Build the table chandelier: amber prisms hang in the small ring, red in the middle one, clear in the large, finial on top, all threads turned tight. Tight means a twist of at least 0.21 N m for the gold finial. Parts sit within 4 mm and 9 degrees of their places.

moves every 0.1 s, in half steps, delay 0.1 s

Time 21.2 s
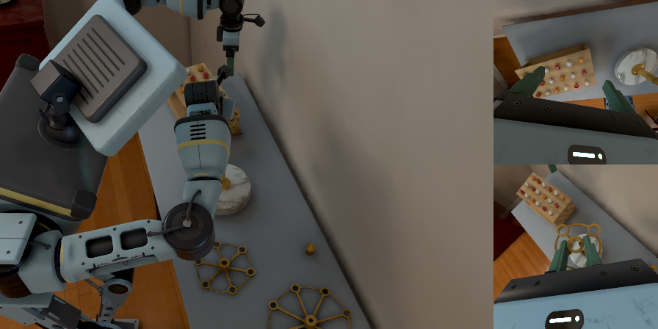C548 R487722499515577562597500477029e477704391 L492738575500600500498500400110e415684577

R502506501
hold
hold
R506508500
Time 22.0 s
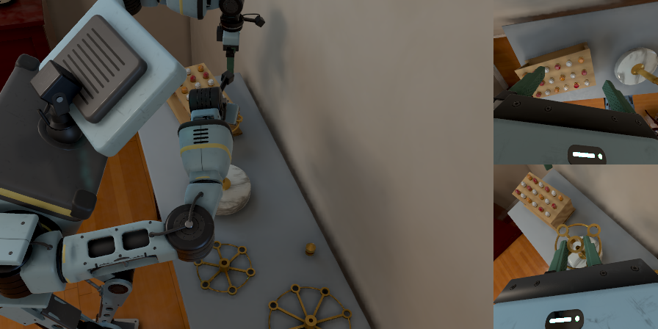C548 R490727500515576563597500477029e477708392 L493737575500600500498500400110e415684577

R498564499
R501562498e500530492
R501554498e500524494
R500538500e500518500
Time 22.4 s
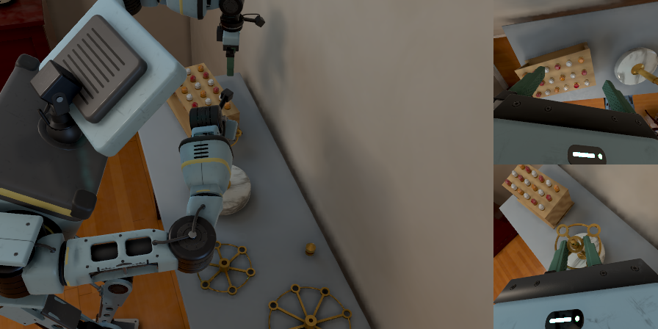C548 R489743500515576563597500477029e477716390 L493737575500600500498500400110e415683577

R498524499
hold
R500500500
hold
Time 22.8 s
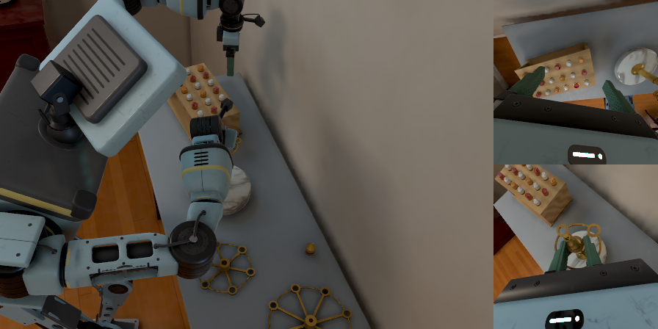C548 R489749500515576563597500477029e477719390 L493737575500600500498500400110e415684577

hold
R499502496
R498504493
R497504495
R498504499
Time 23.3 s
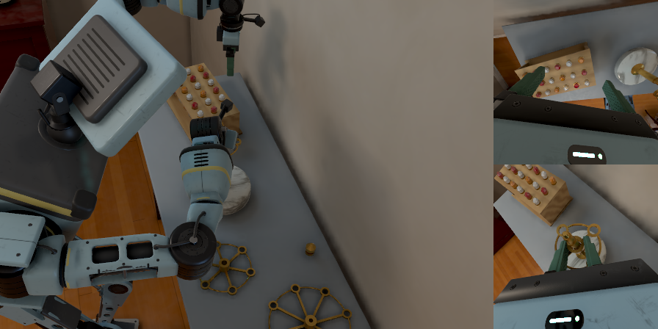C548 R489749500515576563597500477029e478719389 L493737575500600500498500400110e415684577

R501504502
hold
R501506502
R500506500
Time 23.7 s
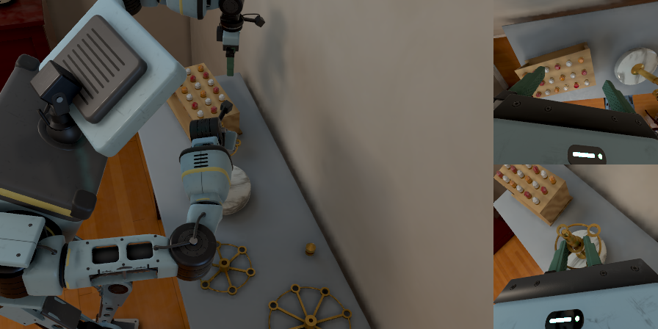C548 R489750500515576563597500477029e477720389 L493737575500600500498500400110e415684577

hold
hold
hold
R500516500
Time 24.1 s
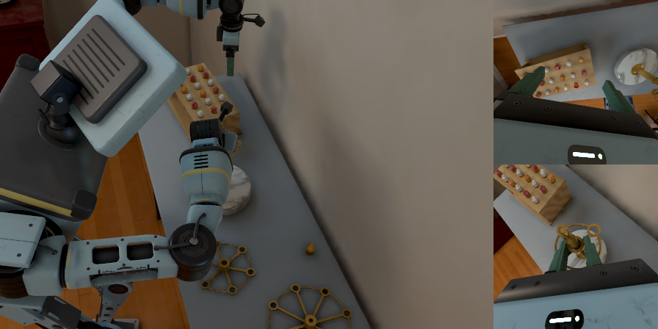C548 R489751500515576563597500477029e477720389 L493737575500600500498500400110e415684577

R500534500
R500546500
R498548499
R498542499
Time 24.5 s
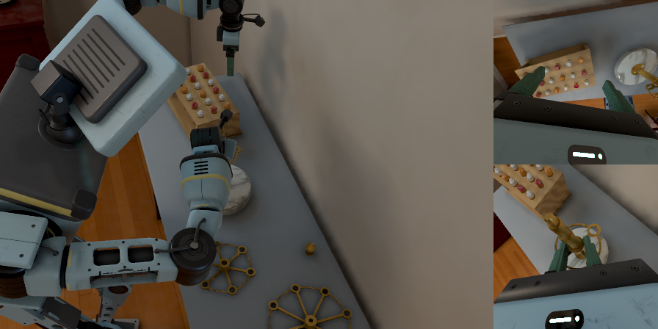C548 R489759500515577563597500477029e477724389 L493737575500600500498500400110e415684577

R500530500500500500517
R500518500
hold
hold
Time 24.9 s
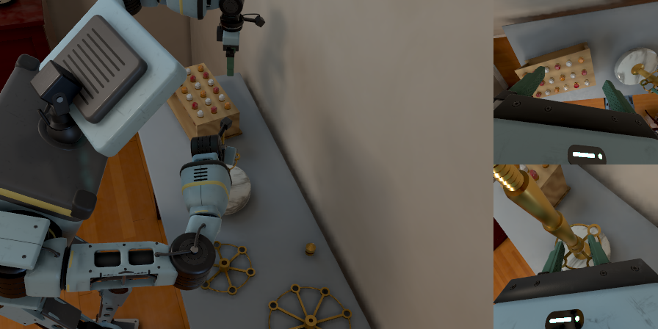C548 R489765500515576563597500477046e476728389 L493737575500600500498500400110e415684577

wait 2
R501474496 L501508498497506495460
R501454490e507468492 L501518496495514490460
R502460463498500501500 L499526498494520486460
R507478433496500501500 L497532497492524483460
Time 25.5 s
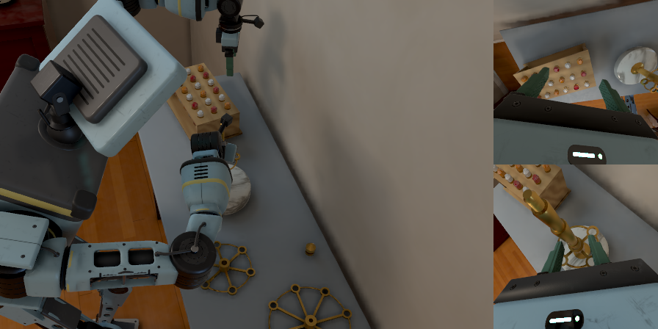C548 R489760499515576563597500477046e477725388 L493739575504600498493498400089e413687578

R510490415493500502500 L500534494491526483462
R509494411493500502500 L500530494491526483500
R511496407493500502500e500490416 L500532494491526483500e500654506
R512496401493500502500e495488411 L500536492491526483500e501634490
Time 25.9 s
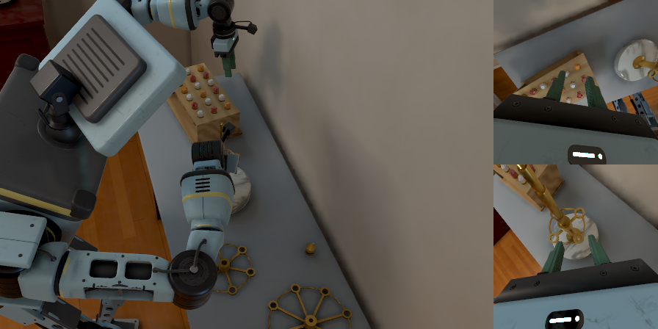C548 R491756482515579559597500476046e478723373 L492746574516598489473494404036e408709583

R512496397493500502500e489490409 L495536494491526483500e494604484
R510494397493498502500 L497534495491528483500
R512496397493498502500 L497534495491528483500
R512496397493500502500 L497534495489526480500
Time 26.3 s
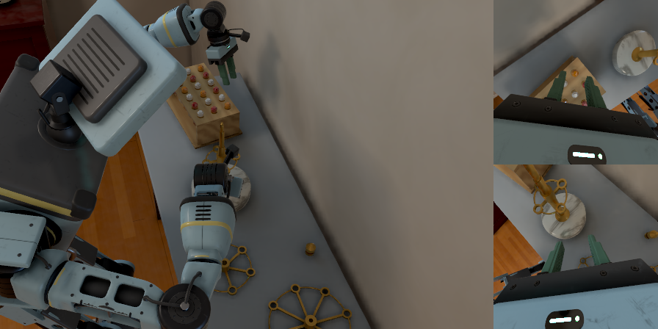C548 R493755459513582556597500477046e476721353 L492754572526594477452491412036e407734580

R512496397493500502500 L495536494489526480500
R512494397491500502500e465486421 L495534494491528481500
R512496397491500502500e462484424 L496532493491528481500
R512496397493500502500e457488427 L496532493491528483500
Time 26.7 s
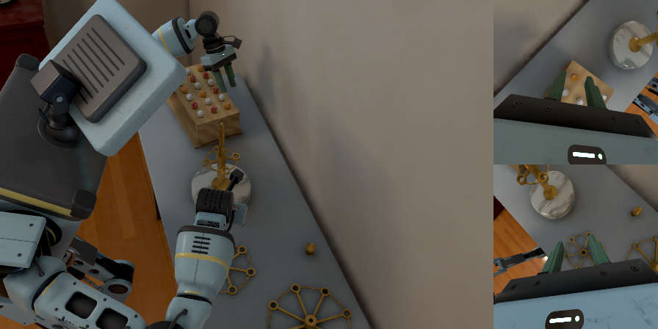C548 R496754436513585551597500476046e469719335 L491761571533587463434494425036e404746576

R512496397493500502500 L496532493491526483500
R513492398493500502500 L497526495492522485500
R511496399493500502500 L497520497493516490500
R510496401493500502500 L499512498496510493500
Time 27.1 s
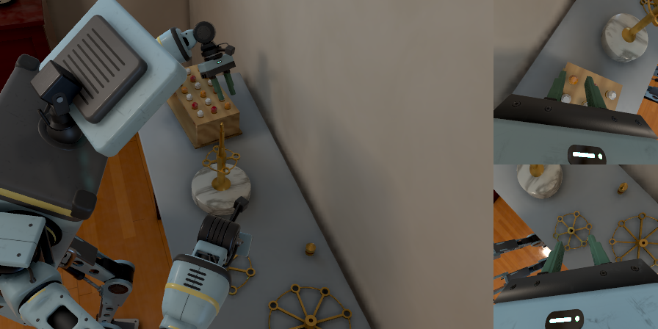C548 R498753413511588547597500476046e459717319 L490768570536579450420498440036e403753573

R510496415493500502500 L499506498499506496500
R508498436e469488472
R504498464496500501500e480490482
hold
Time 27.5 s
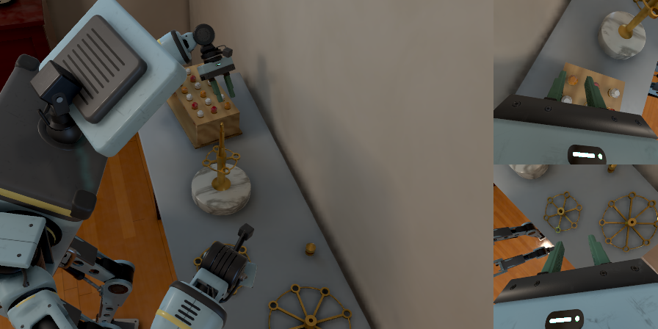C548 R500752395510589543597500477046e449716310 L490770569536577447417500445036e403754572

R500502500
R500500500500500500500
R500500500 L500500500
hold
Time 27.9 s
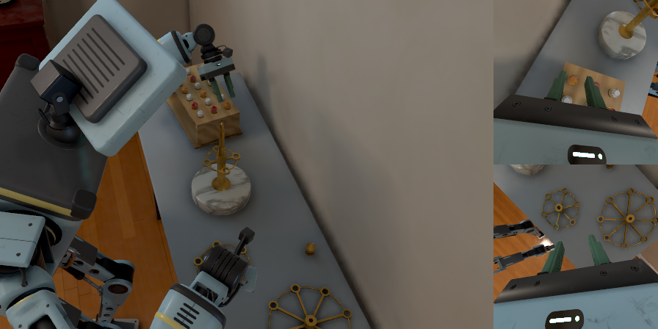C548 R500752393510590542597500477046e449716309 L490770569536577447417500445036e403754572

L502512499
L507528498
L507532498
L502530499
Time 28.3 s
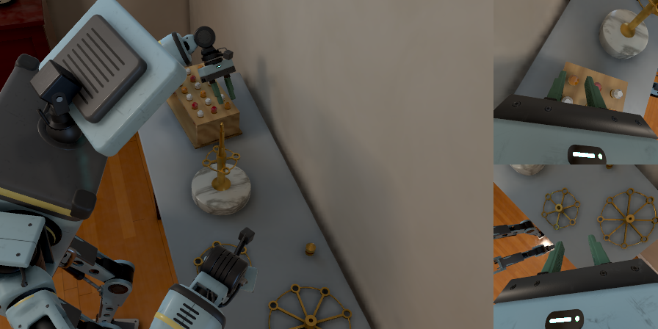C548 R500752393510590542597500477046e449716309 L491773569536577447417500445036e403755571

L500520500
hold
hold
L500500500500500500464
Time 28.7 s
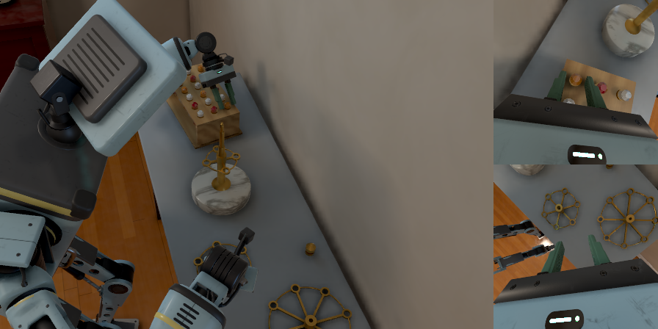C548 R500752393510590542597500477046e449716309 L491777569536577447417500444036e402756570

hold
hold
hold
L500494500
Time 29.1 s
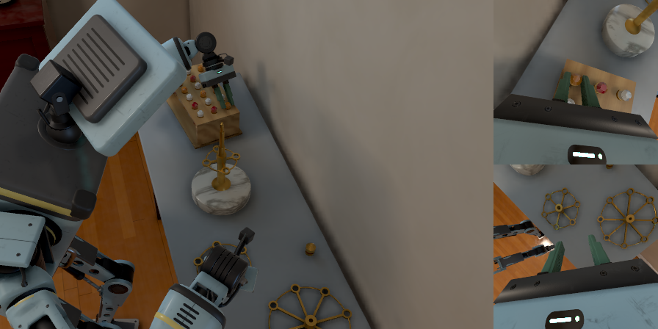C548 R500752393510590542597500477046e449716309 L491777569536577447417500444021e402756570

L500472500
L500446500
L500422500
L501408498
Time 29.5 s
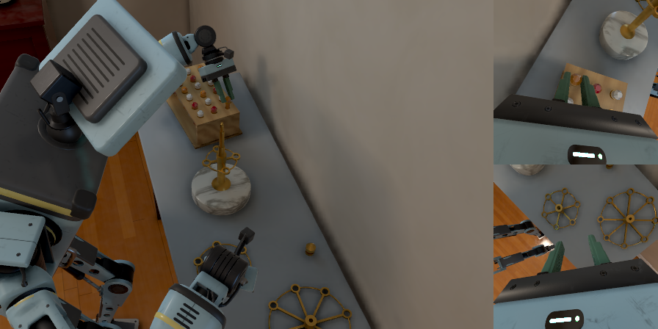C548 R500752393510590542597500477046e449716309 L491769569536577447417500444021e403754572

L502402492
L504410478498504499500e509444526
L508434446498512499500e506446523
L512462418500520500500
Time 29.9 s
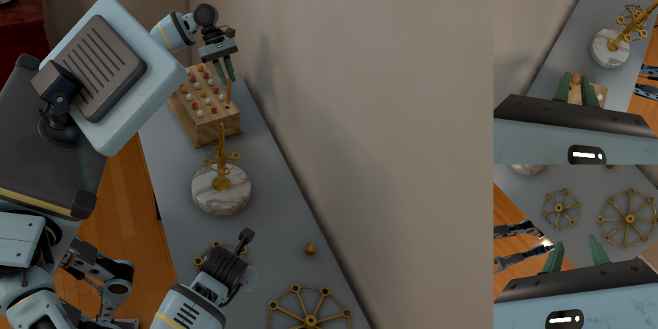C548 R500752393510590542597500477046e449716309 L492749565535577446416500446021e406744577

L514474402500524500500
L515480400498522499500
L513482398498522499500
L513482398498524499500
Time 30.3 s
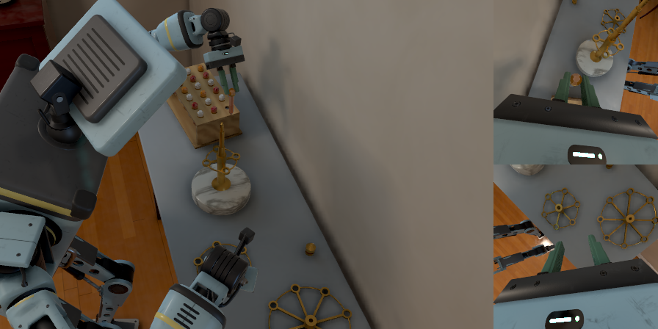C548 R500752393510590542597500477046e449716309 L494744546526577442409500459021e410736579

L515482398499524498500
L515484400499522498500
L513484398498522499500
L513484400500522500500
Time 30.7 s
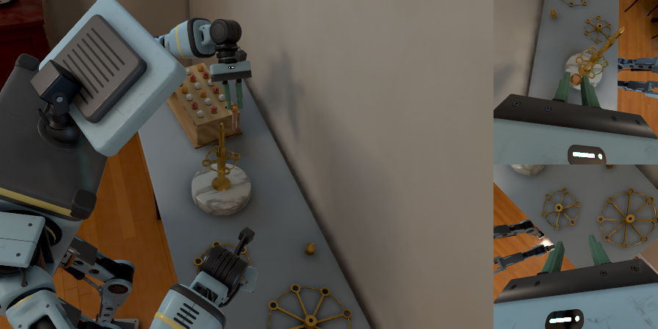C548 R500752393510590542597500477046e449716309 L497740522514577437402500478021e422734577

L514488404500522500500
L512496418500520500500
L506512450498512499500
L503524482
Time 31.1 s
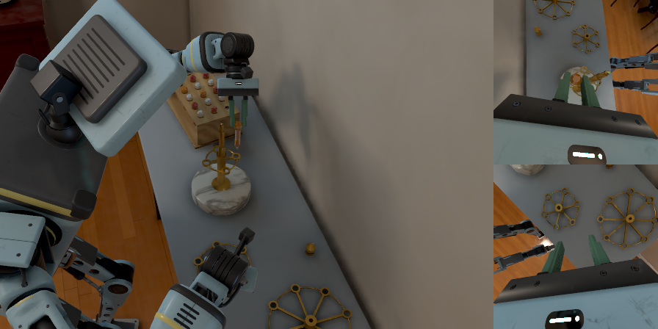C548 R500752393510590542597500476046e449716309 L500739502504577436400500493021e440740567

L499516496
hold
L500500500
hold
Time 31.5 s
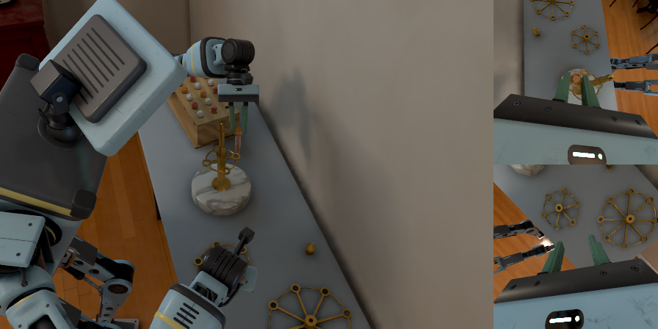C548 R500752393510590542597500477046e449716309 L500741501504576436400500494021e440742566

L499502502
L496512505
L493528508
L496548505
